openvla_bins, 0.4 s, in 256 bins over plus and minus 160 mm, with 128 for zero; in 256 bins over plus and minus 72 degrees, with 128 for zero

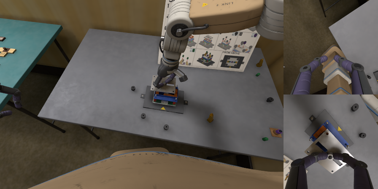R 100 -45 609, 0 50 87, -82 49 -29, 12, tips 0 -15 130, 0 13 131. L -423 46 440, 0 50 86, 63 -67 39, 16, tips 0 17 146, 0 -16 146. Base. Head -5 60. Camera 622, 0 -50 -87

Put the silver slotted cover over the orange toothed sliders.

130 128 128 128 128 128 0 128 128 128 128 128 128 128 128 128 128 128 128 33 128 128 128 128 128 128 128 128 128 128 128
